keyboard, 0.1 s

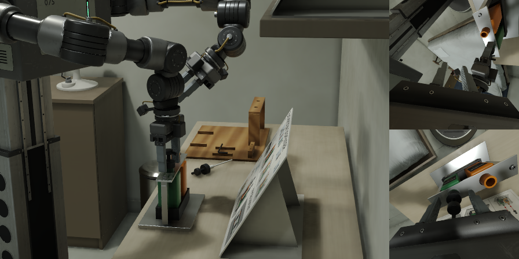R -74 571 1586, 2 100 0, 42 -1 91, 67. L -55 414 1707, -74 65 -17, 46 30 -84, 34. Camera 733, 0 29 96, 100 1 0

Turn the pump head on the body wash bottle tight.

R> f1 q7
